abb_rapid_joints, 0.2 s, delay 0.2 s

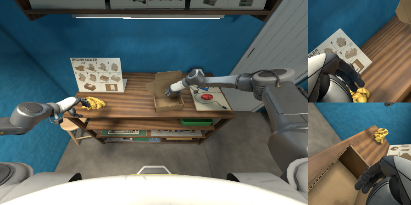R joints 69 48 -101 69 -31 36 71, 674 -146 924, 24 5 -97, -14 99 1, 50, tips 13 18 135, 25 83 136, 7 86 135, -11 85 131. L joints 46 105 -96 122 -37 -15 126, 467 422 1021, 17 -5 -98, -95 26 -18, 49, tips 13 -18 134, 25 -83 135, 6 -84 135, -12 -84 131. Torso joints 850. Base. Head 0 52. Camera 130 3 1542, 61 0 -79, 0 -100 0
T_ROB_R: MoveAbsJ [69.1,48.1,-100.7,69.2,-31.1,35.6,71.2], vmax, fine, tool0;
T_ROB_R: g_MoveTo 49.8;
T_ROB_R: Set_thumb [13.2,18.3,134.5];
T_ROB_R: Set_index [24.7,82.8,135.9];
T_ROB_R: Set_middle [6.8,85.9,135.5];
T_ROB_R: Set_ring [-11.3,84.6,131.4];
T_ROB_L: MoveAbsJ [46.4,104.7,-95.8,122.5,-37.3,-14.8,126.1], vmax, fine, tool0;
T_ROB_L: g_MoveTo 49.2;
T_ROB_L: Set_thumb [13.2,-18.0,134.2];
T_ROB_L: Set_index [24.7,-83.2,135.5];
T_ROB_L: Set_middle [6.3,-83.7,135.0];
T_ROB_L: Set_ring [-11.8,-84.3,131.2];
Set_torso [850.5];
Set_base [0.0,0.0,0.0];
Set_head [0.0,52.3];

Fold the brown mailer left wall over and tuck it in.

T_ROB_R: MoveAbsJ [52.3,54.4,-80.9,69.1,-24.8,38.1,41.7], vmax, fine, tool0;
T_ROB_R: g_MoveTo 43.6;
T_ROB_R: Set_thumb [13.3,18.9,133.4];
T_ROB_R: Set_index [24.7,78.8,135.8];
T_ROB_R: Set_middle [6.8,81.4,135.4];
T_ROB_R: Set_ring [-11.3,79.6,131.4];
T_ROB_L: MoveAbsJ [46.3,104.6,-95.6,122.2,-37.6,-14.6,126.4], vmax, fine, tool0;
T_ROB_L: Set_thumb [12.9,-18.5,134.4];
T_ROB_L: Set_index [24.7,-83.3,135.5];
T_ROB_L: Set_middle [6.3,-83.0,135.3];
T_ROB_L: Set_ring [-11.7,-84.4,131.2];
Set_base [0.0,0.1,0.0];
